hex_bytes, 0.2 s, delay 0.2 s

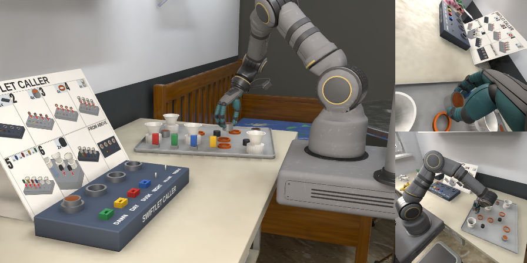R 100 304 1322, 0 100 1, -85 0 -52, 27, tips 13 19 104, 21 58 105, 6 59 105. Base. Camera 395, 0 24 97, 100 -1 0

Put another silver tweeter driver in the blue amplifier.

919A797D0800800800D7D800800800800800800800800800800800800
